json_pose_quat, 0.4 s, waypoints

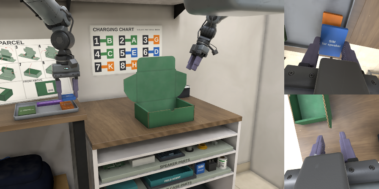R 504 -274 233, 4 47 -88, 99 -11 -1, 35. L 448 390 184, 0 0 -100, -8 -100 0, 49. Base. Camera -471 575 414, 84 -47 -25, -49 -87 -1
{"right": {"position": [0.504, -0.274, 0.233], "rotation": [0.167, -0.724, -0.646, -0.177], "gripper": 0.035}, "left": {"position": [0.448, 0.390, 0.184], "rotation": [0.002, -0.999, 0.039, 0.000], "gripper": 0.049}, "base": [0.000, 0.000, 0.000]}

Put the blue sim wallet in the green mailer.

{"right": {"position": [0.504, -0.273, 0.233]}, "left": {"position": [0.450, 0.245, 0.184], "rotation": [-0.001, -0.999, 0.043, 0.003], "gripper": 0.047}}
